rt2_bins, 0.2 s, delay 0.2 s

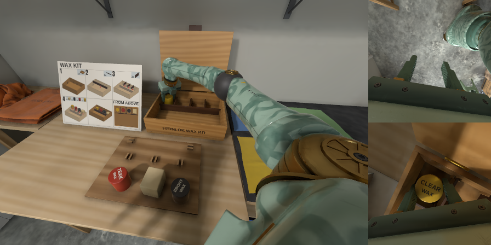R 721 -478 62, 35 -10 -93, -26 -97 0, 53. L 378 240 238, -1 0 -100, -94 -34 1, 54. Base. Head -46 40. Camera 190 -61 440, 53 -55 -64, -72 -70 0

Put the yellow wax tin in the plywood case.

0 128 128 128 128 128 128 147 128 128 128 128 128 128 129 128 128 128 128 128
